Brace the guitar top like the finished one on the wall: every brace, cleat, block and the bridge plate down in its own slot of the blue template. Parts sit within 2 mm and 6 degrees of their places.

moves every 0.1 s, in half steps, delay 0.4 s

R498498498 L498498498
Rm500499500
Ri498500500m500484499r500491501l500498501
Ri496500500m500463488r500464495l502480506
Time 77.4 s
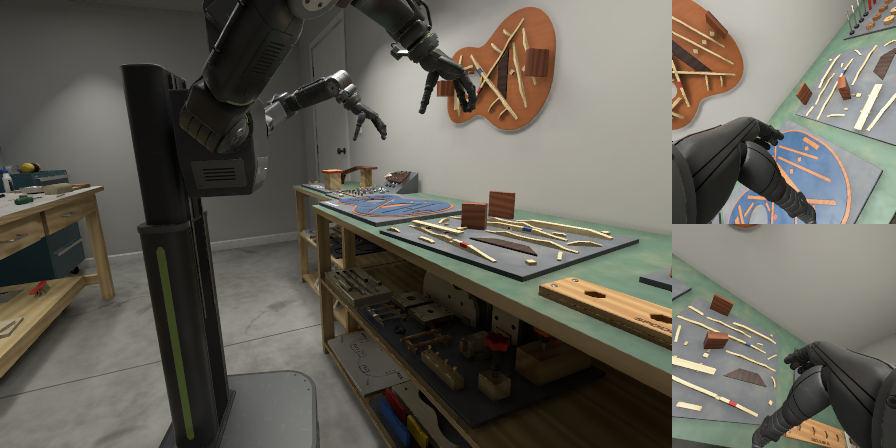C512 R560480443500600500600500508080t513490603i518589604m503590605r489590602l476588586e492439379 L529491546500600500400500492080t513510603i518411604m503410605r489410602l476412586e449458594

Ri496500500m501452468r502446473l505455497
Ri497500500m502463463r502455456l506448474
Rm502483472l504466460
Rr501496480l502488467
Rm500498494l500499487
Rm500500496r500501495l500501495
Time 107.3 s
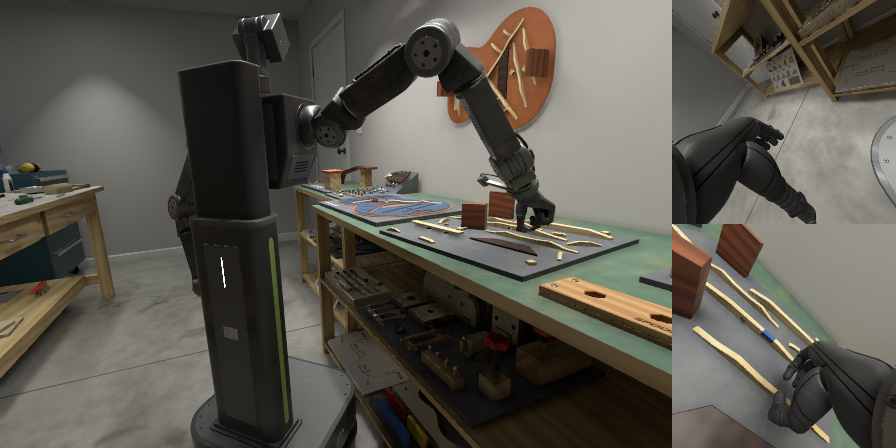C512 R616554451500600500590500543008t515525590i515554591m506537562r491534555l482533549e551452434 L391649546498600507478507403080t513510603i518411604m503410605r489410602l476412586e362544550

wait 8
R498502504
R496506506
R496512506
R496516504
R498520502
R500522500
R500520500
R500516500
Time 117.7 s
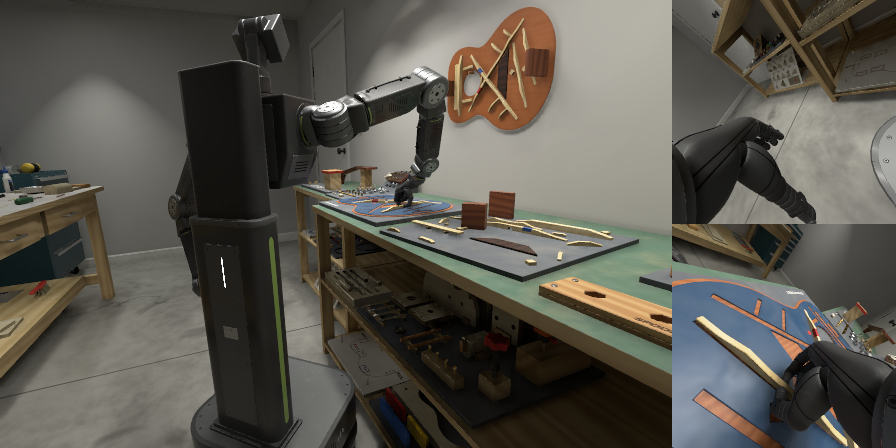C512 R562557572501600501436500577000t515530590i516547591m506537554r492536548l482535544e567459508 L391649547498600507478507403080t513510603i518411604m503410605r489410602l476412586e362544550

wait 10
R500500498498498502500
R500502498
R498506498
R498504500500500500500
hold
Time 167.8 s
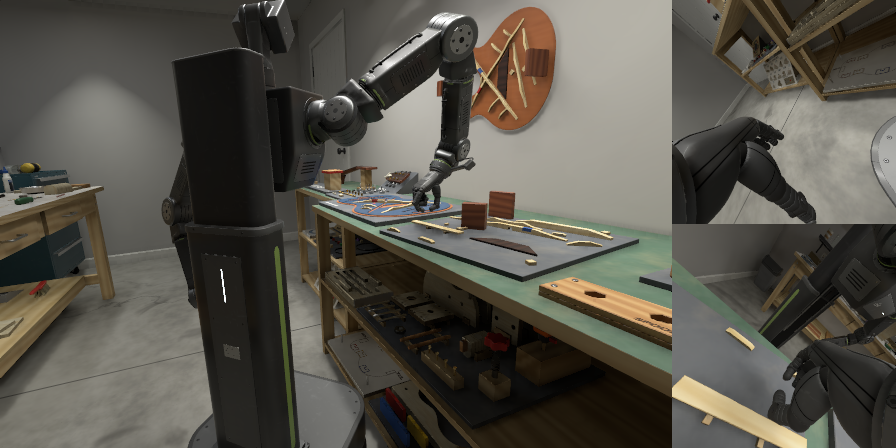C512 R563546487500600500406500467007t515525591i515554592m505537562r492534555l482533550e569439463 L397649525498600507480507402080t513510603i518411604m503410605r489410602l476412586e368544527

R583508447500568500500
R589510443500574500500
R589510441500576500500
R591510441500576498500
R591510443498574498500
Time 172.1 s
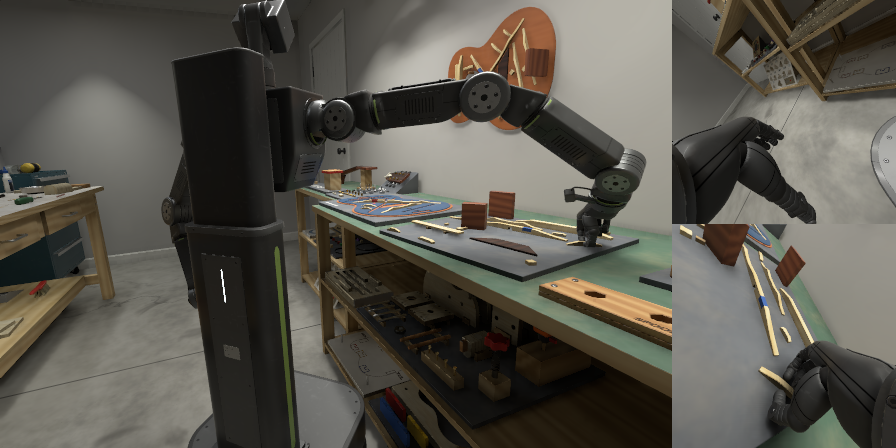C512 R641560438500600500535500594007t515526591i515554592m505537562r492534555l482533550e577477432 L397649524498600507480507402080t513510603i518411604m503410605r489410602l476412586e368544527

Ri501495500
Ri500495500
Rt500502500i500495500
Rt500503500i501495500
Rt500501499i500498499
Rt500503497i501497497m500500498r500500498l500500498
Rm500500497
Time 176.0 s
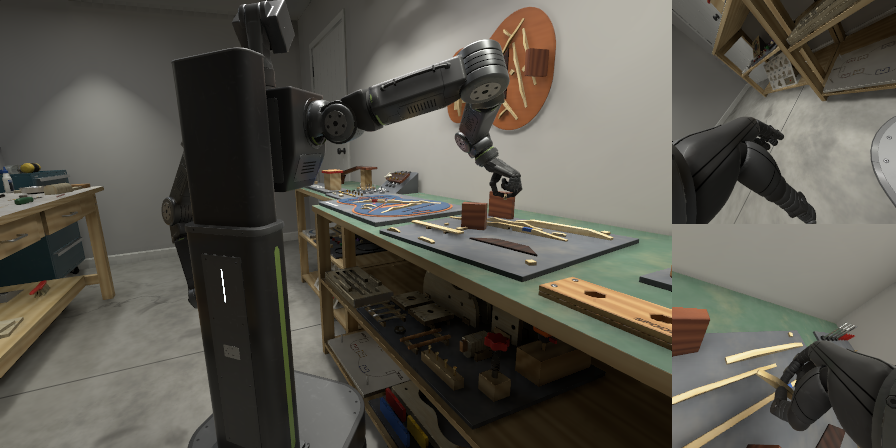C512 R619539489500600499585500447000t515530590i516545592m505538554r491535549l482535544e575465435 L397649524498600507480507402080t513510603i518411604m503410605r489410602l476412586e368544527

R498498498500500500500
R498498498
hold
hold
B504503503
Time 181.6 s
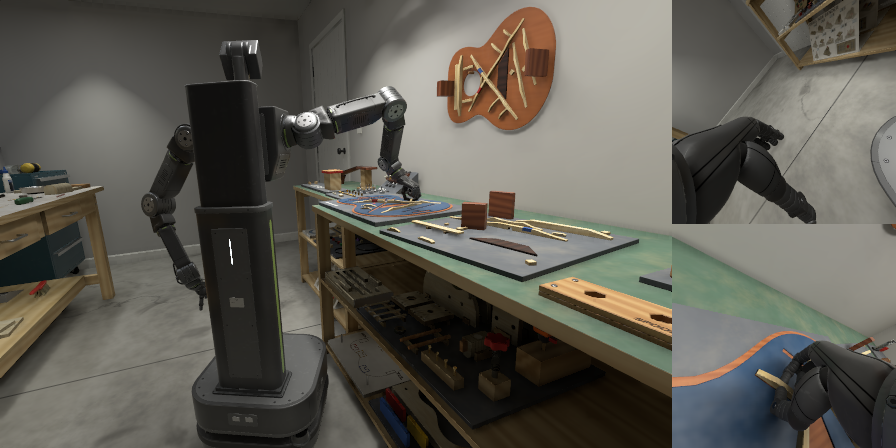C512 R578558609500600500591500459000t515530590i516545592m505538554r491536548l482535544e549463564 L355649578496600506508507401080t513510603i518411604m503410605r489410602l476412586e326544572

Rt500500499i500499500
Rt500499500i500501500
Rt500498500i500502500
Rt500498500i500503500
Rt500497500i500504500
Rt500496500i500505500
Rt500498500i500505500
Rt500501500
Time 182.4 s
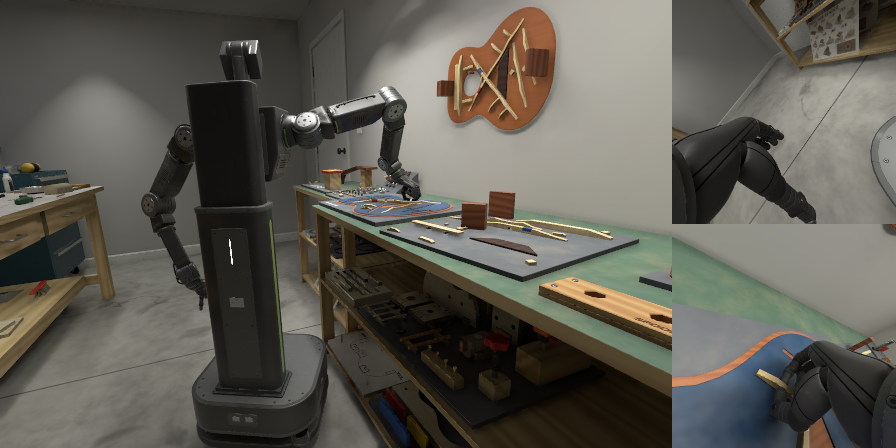C512 R578558609500600500591500459001t515528590i516546592m505538554r491536548l482535544e549463564 L355649578496600506508507401080t513510603i518411604m503410605r489410602l476412586e326544572

Rt500501500i500501500
Ri500499501
hold
hold
hold
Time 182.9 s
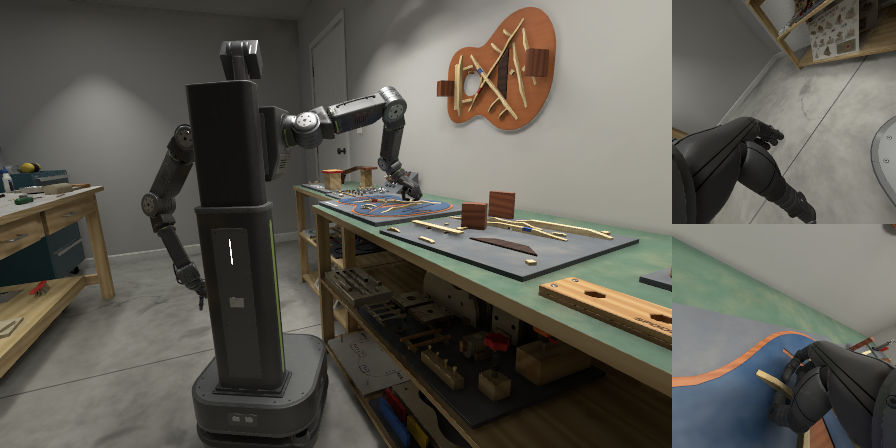C512 R578558609500600500591500459007t515525590i516552591m505538554r491536548l482535544e549463564 L355649578496600506508507401080t513510603i518411604m503410605r489410602l476412586e326544572

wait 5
R498476498
R498454498
R498434500i499502499m500499502r500500501l500500501e489458485
R498432498m500499504r500499504e480442498
R498448498498500500500m500499506r500499503l501498503e482454504
Rm500500505l500499503e488472505
Rm500500504r500498503
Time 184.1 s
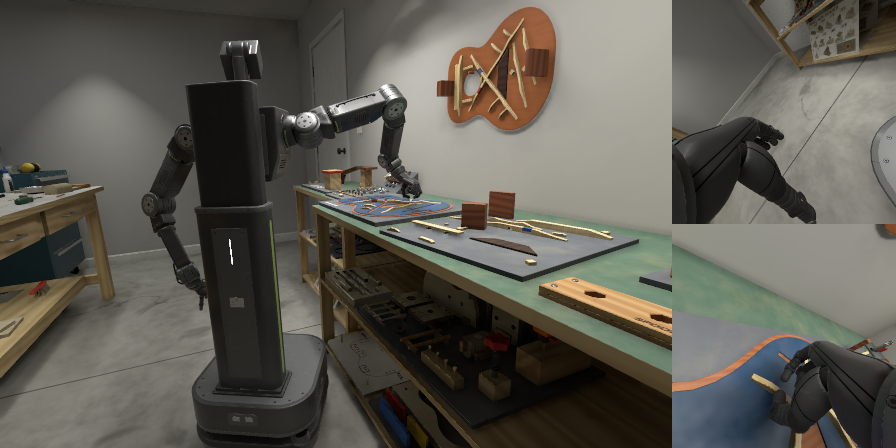C512 R578554609500600500591500459006t515526590i516551592m505538554r491536548l482535544e549461562 L355649578496600506508507401080t513510603i518411604m503410605r489410602l476412586e326544572

Rl500500501
Rl500500501
Rr500500502l500500501
Rl500500501 B502502497
Rl500500501 B508507488
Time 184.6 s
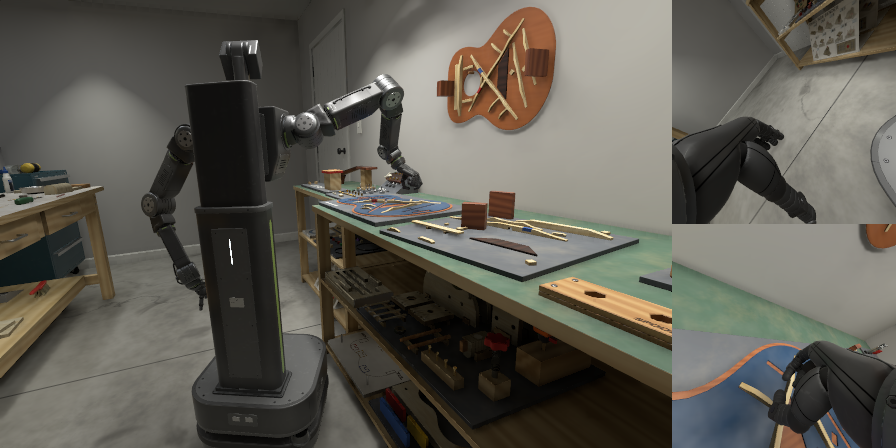C512 R578546609500600500591500459006t515526590i515553591m505536561r491533552l482534547e546453562 L355649578496600506508507401080t513510603i518411604m503410605r489410602l476412586e326544572

Rr500501501 B517515475
Rl501500501 B526523462
B534529452
B541533443
Rl500499501 B546537436
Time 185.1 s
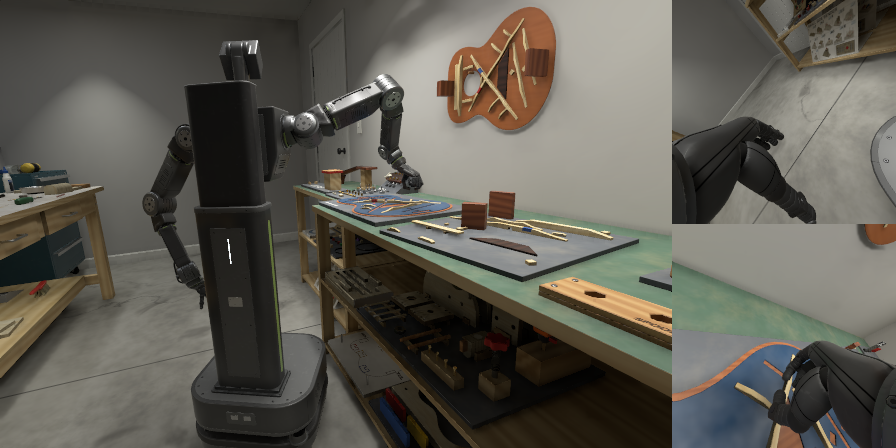C512 R579546606500600500590500457006t515526590i515553591m505536562r492533555l481534549e546453561 L355649582496600507505507400080t513510603i518411604m503410605r489410602l476412586e326544575

B549539431
B550540430
B549539432
B546537436
B541533441
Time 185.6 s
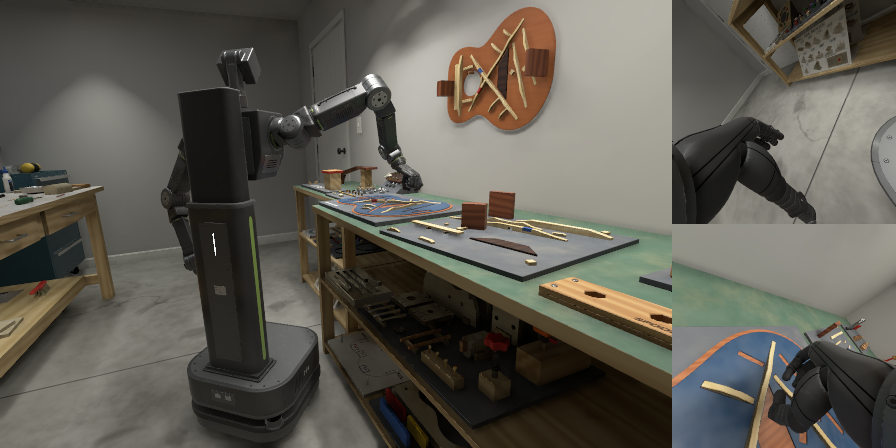C512 R576546597500600500579500439006t515526590i515553591m505536562r492534556l482533550e535453559 L352649619498600507484507401080t513510603i518411604m503410605r489410602l476412586e322544615

B535529449
B527523460
B519516473
B510509486
hold
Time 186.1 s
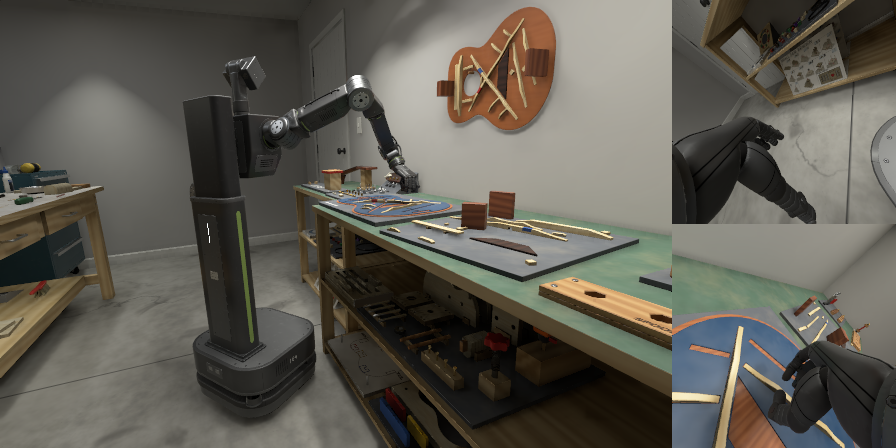C512 R571546587500600499562499422006t515526590i515553591m505536562r492534556l482533550e522453560 L359650663500600507461506408080t513510603i518411604m503410605r489410602l476412586e330544667

hold
hold
hold
hold
hold
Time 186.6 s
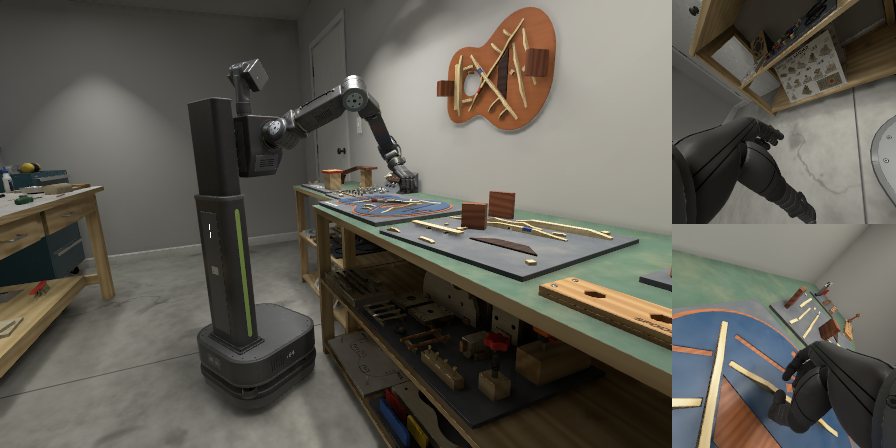C512 R569546584500600499556499417006t515526590i515553591m505536562r492534556l482533550e517453560 L363649675500600507454507411080t513510603i518411604m503410605r489410602l476412586e336544685

hold
hold
R490500473500486500500t500499500i499501500
R481502444500472500500
R468504405500452500500e450452446
R458506378500438500500e438438449
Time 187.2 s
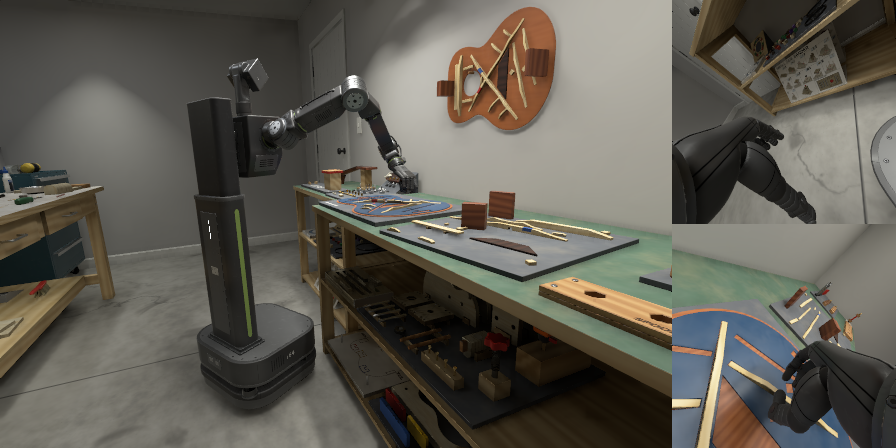C512 R569546584500600499557499417006t515526590i515553591m505536562r492534556l482533550e518453561 L363649674500600507454507411080t513510603i518411604m503410605r489410602l476412586e336544685

R450506359500430500500e430438446
R444508351500426500500
R443508347500424502500
R441510347498424504500
R441512345498424504500
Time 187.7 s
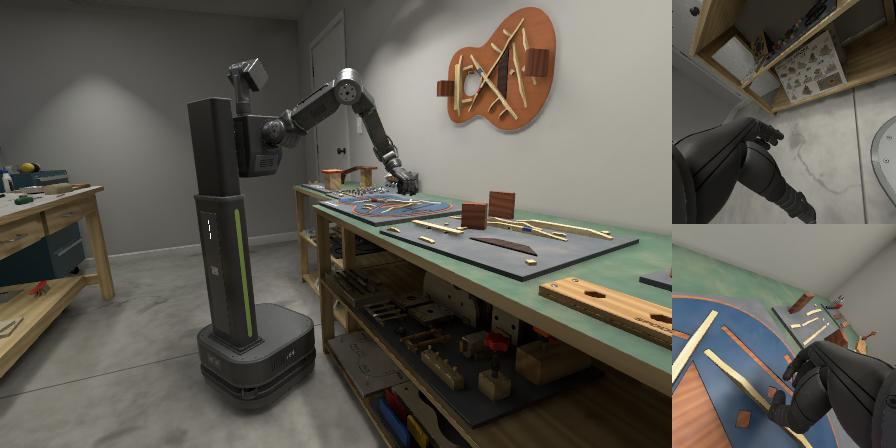C512 R566547571501600500575499433008t515525590i515554591m505536562r492534556l482533550e511447553 L363649674500600508454507411080t513510603i518411604m503410605r489410602l476412586e336544685

R441512347498422502500
R441514347498422502500
R438518348498422502500
R442518355498426504500
R447518367498432504500
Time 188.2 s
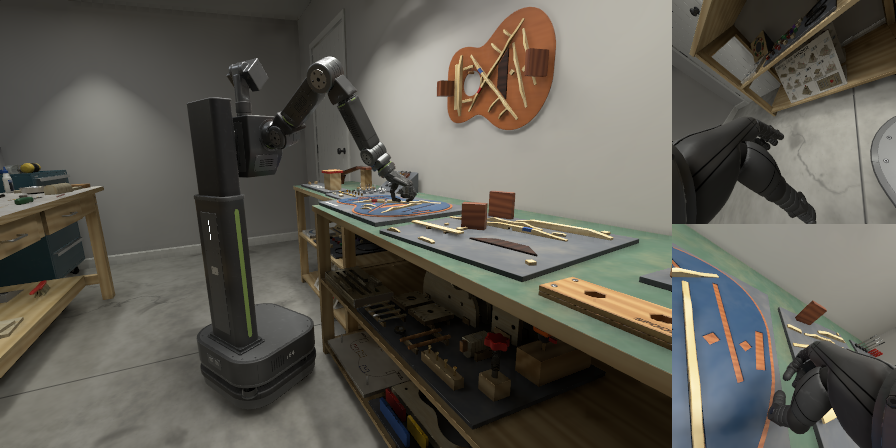C512 R556548539501600501599499483008t515525590i515554591m505536562r492534556l482533550e492443533 L363649674500600508455507411080t513510603i518411604m503410605r489410602l476412586e336544685

R455514386500440502500
R464514407500450502500
R474514432500464502500
R484516456498476502500
R492512477498486500500
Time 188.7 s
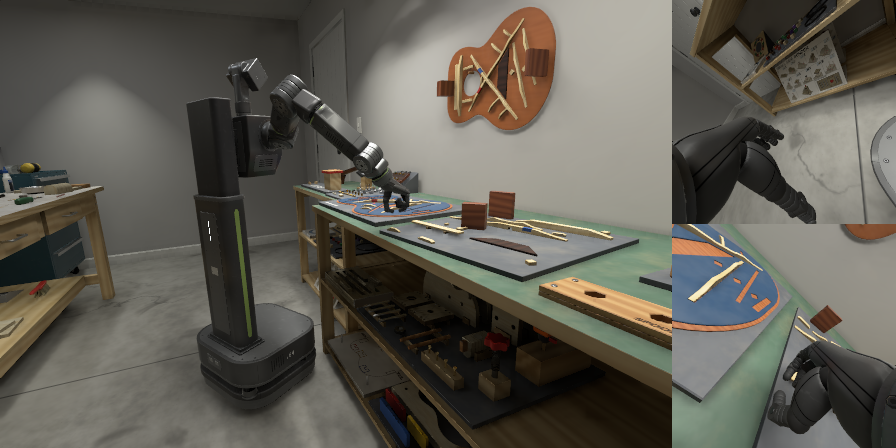C512 R544551507501600500592499538008t515525590i515554591m505536562r492534556l482533550e467462512 L363649674500600508455507411080t513510603i518411604m503410605r489410602l476412586e336544685

hold
R498500500500498500500
hold
hold
R500498502
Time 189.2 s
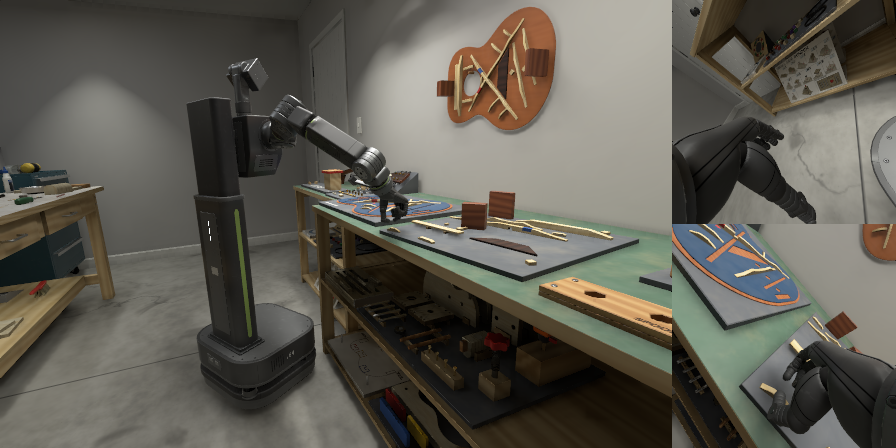C512 R539554492500600500579500561008t515525590i515554591m505536562r492534556l482533550e467475510 L363649674500600508454507411080t513510603i518411604m503410605r489410602l476412586e336544685

hold
hold
hold
hold
hold
hold
R502498502
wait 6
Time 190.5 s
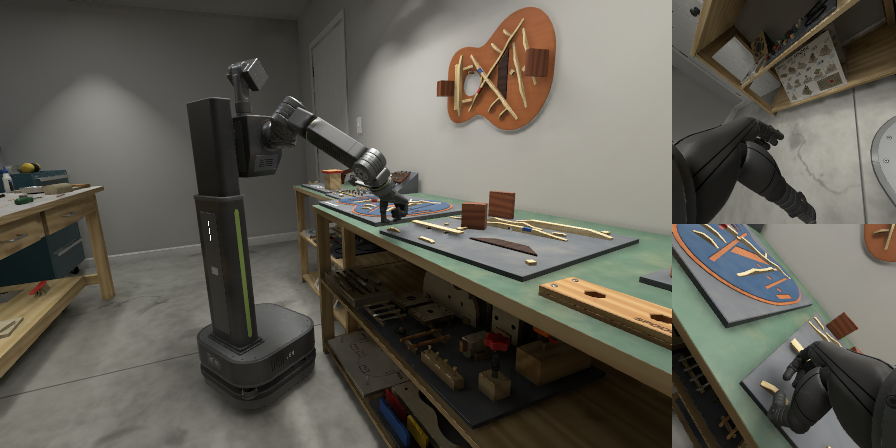C512 R539555492500600500579500562008t515525590i515554591m505536562r492534556l482533550e468475510 L363649674500600508454507411080t513510603i518411604m503410605r489410602l476412586e336544685

hold
R502502498500498500500
R506506495
R506510495
R504514496500498500500
R502518500
R500522502
R500520502
R500516502
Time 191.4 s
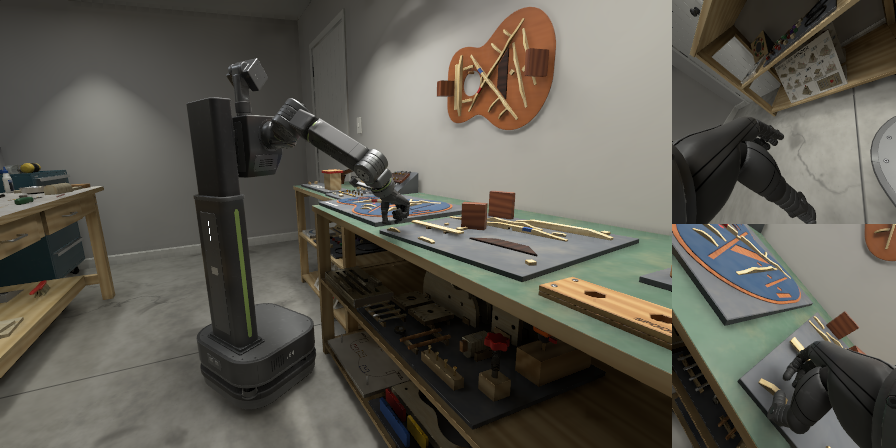C512 R540556491500600500578500562008t515525590i515554591m505536562r492534556l482533550e469477510 L363649674500600508454507411080t513510603i518411604m503410605r489410602l476412586e336544685

hold
hold
hold
R498498502
hold
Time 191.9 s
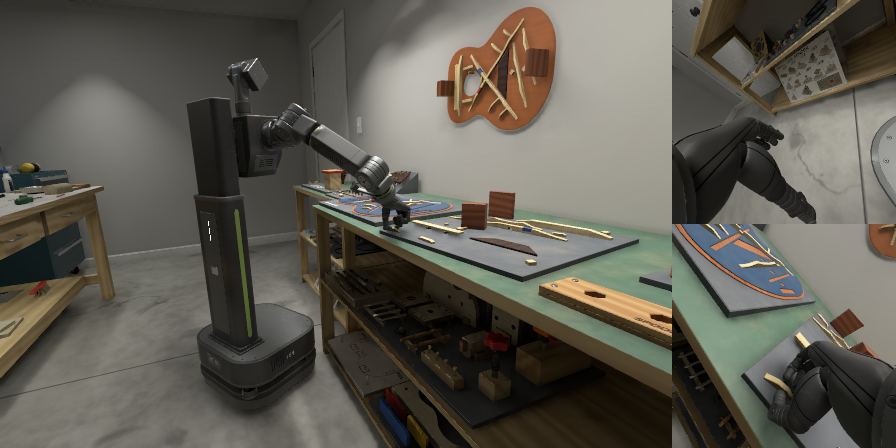C512 R540560491500600500578500563008t515525590i515554591m505536562r492534556l482533550e471480510 L363649674500600508454507411080t513510603i518411604m503410605r489410602l476412586e336544685

hold
Rt500505500i501495500
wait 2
Ri500495500
Rt500501500i500495500
Rt500502500
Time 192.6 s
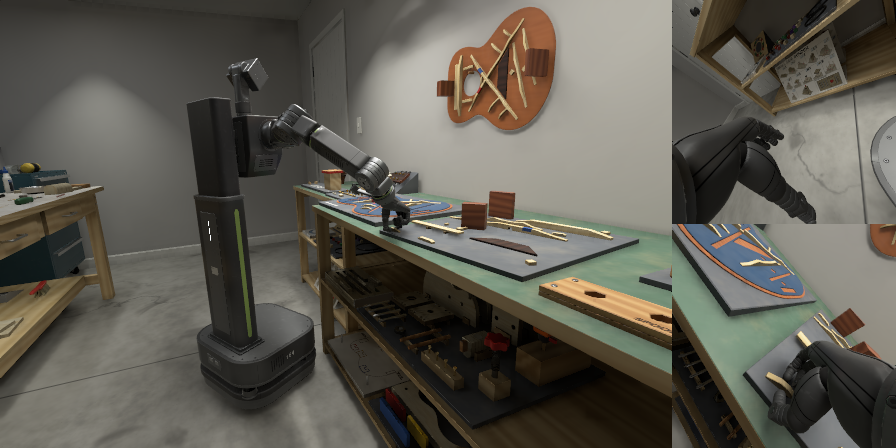C512 R540560491500600500578500563005t515527590i515552592m505536562r492534556l482533550e471481510 L363649674500600508454507411080t513510603i518411604m503410605r489410602l476412586e336544685

Rt500499499i500499499
Rt500502498i500498498m500500499r500500499l500500499
Rt501503498i501497498m500500497r500500497l501500498
Rt501504498i501496498
Rt500504499m500500497l501501498
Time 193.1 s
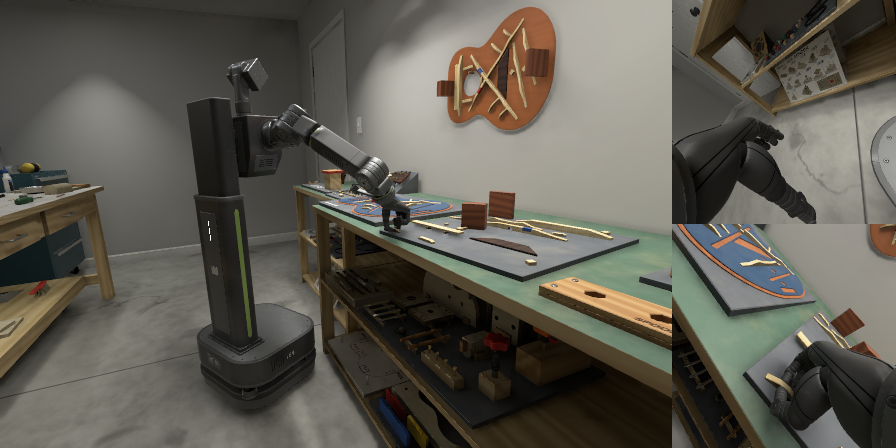C512 R540560491500600500578500563000t515530591i515547592m505536562r492534556l482533550e471481510 L363649674500600508454507411080t513510603i518411604m503410605r489410602l476412586e336544685

Rm500500497r500500498l501500498
Rr500500498
Rm500500497r500500498l500500498
Rr500500498l500500498
hold
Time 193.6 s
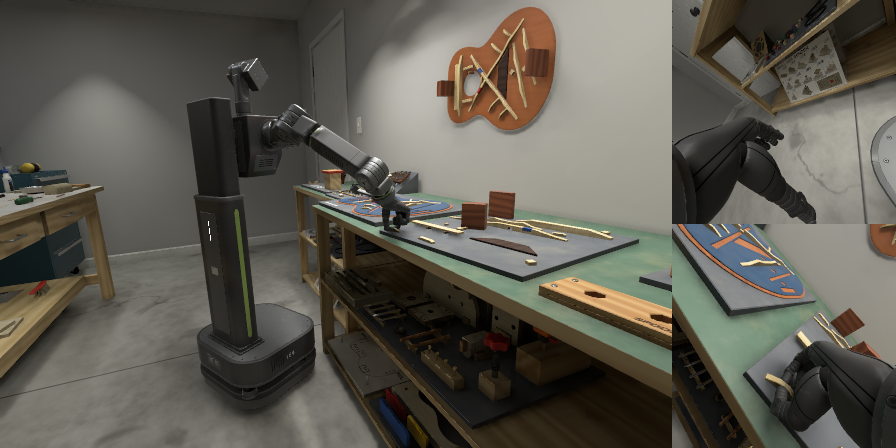C512 R540560491500600500578500563000t515530590i516546591m505536559r492534553l483533548e471481510 L363649674500600508454507411080t513510603i518411604m503410605r489410602l476412586e336544685

R500496502t501503499m500501499r500501498l500501499
R501480506
R507464517500504500500e484474499
R520454548498514500500e486450499
R537454583500524500500e495428508
R553458615500530500500e511416517
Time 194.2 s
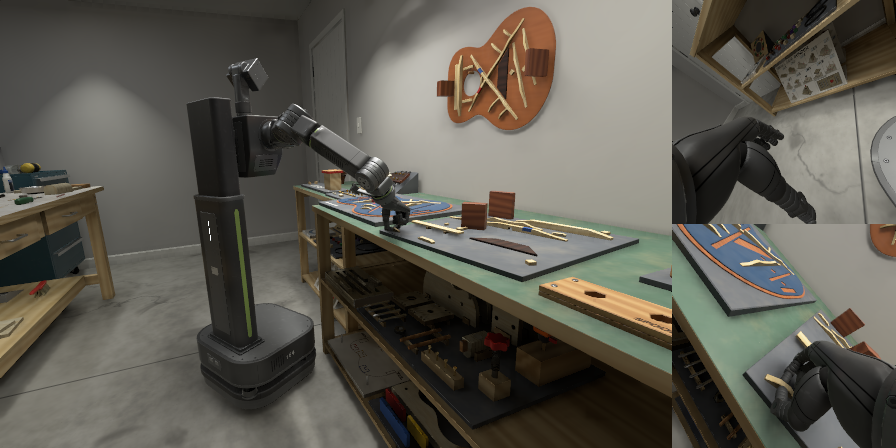C512 R540560491500600500578500563000t515530590i516546591m505537555r492534550l482534545e471481510 L363649674500600508454507411080t513510603i518411604m503410605r489410602l476412586e336544685

R561464632500536498500
R565466640500538498500
R564468644500538498500
R564470646502538498500
R564472644502540498500
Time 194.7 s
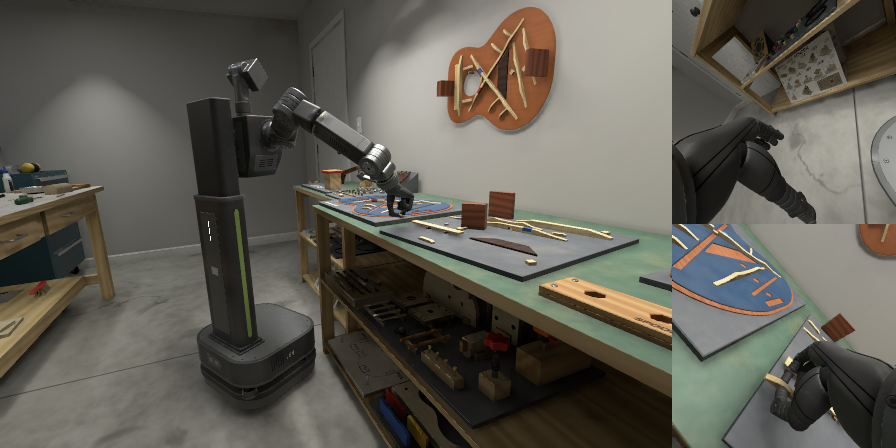C512 R547552505500600499586501551000t515530590i516546591m505537555r492534549l482534545e470469511 L363649674500600508455507411080t513510603i518411604m503410605r489410602l476412586e336544685

R564472644502540498500
R562472642500540500500
R562474644500538500500
R562474644500538500500
R564474646502538498500
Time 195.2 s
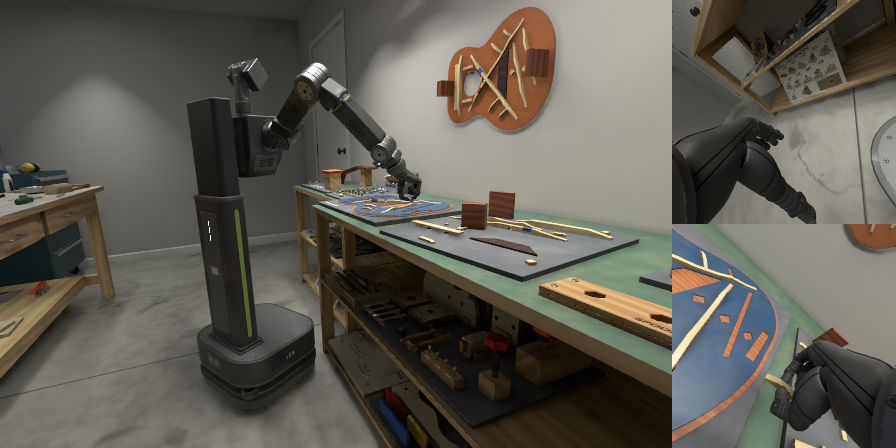C512 R562544535500600499597500525000t515530590i516546591m505537555r492534549l482534545e485450524 L363649674500600508454507411080t513510603i518411604m503410605r489410602l476412586e336544685

R560474642502536498500
R548482618502530498500e538492666
R535488589500522500500e523502630
R527490564500516500500e513506589
R526488554502514498500e508506553
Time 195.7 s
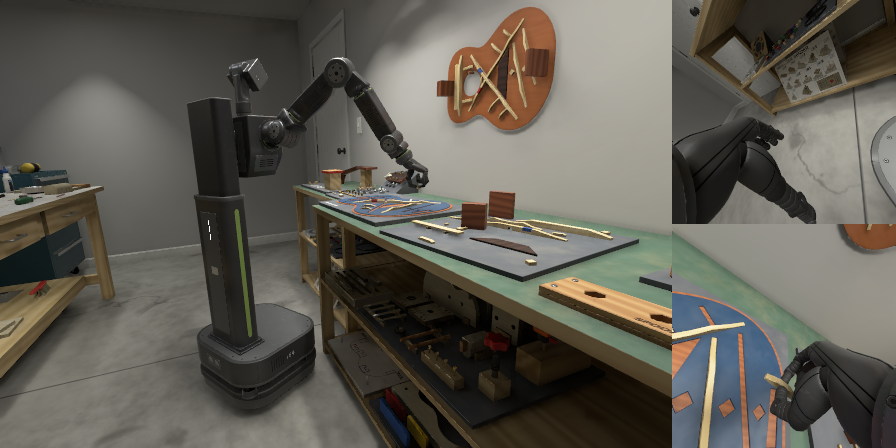C512 R576538565500600499600500495000t515530590i516546591m505537555r492534549l482534545e506436558 L363649674500600508454507411080t513510603i518411604m503410605r489410602l476412586e336544685

R524488552502514498500e506506529
R531492567502518498500e512516505
R542498596502526500500e527538486
R544524602502528502500e542564481
R533562581502524502500e551586486
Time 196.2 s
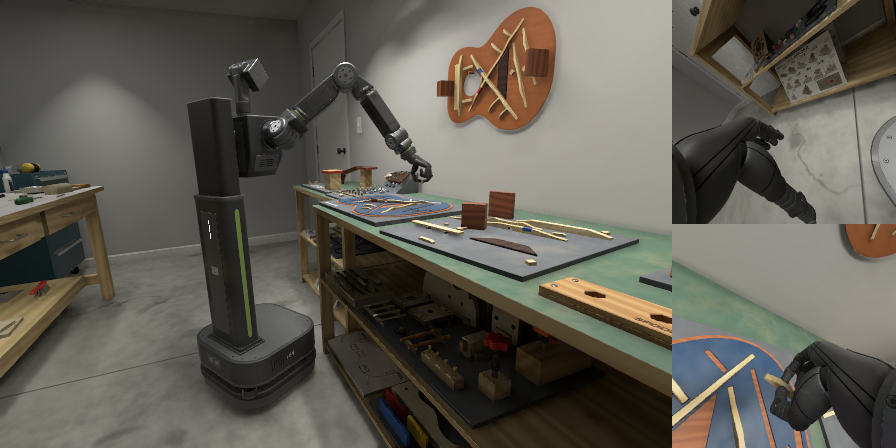C512 R584536582501600499598499480000t515530590i516546591m505537555r492534549l482534545e511435585 L363649674500600507454507411080t513510603i518411604m503410605r489410602l476412586e336544685

R520588548500516500500e549594488
R510594519e541588485
R504582504e528568496
R500566498
R498544498
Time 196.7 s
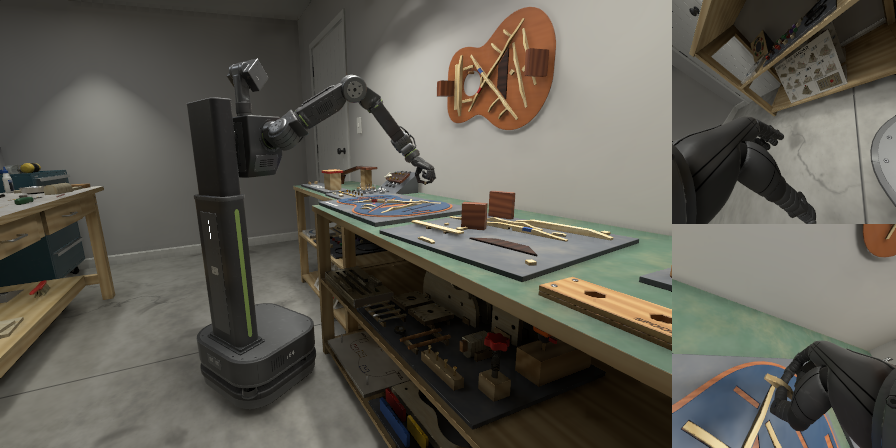C512 R591541600499600499593500464000t515530590i516546591m505537555r492534549l482534545e518445585 L363649674500600507454507411080t513510603i518411604m503410605r489410602l476412586e336544685

R496524498
hold
hold
hold
hold
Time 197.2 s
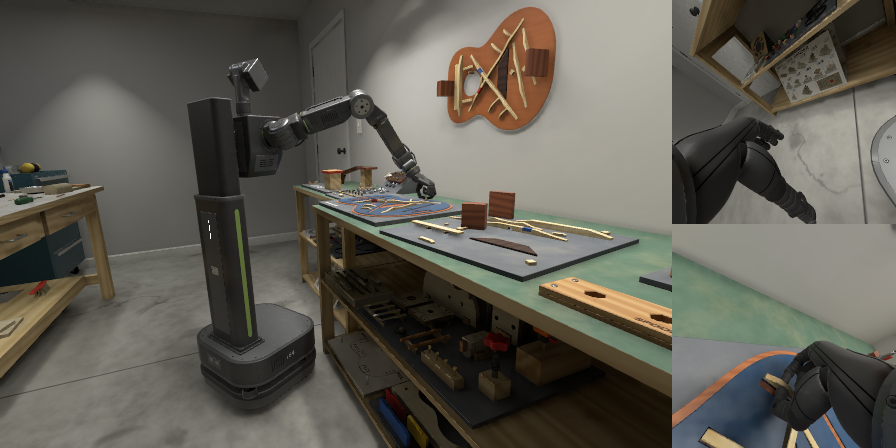C512 R592556602500600499593500462000t515530590i516546591m505537555r492534549l482534545e524459584 L363649674500600507454507411080t513510603i518411604m503410605r489410602l476412586e336544685

hold
hold
R498498498
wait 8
R496498500502498500500
R494498501502494500500
R494500501
R496502500
R498504500
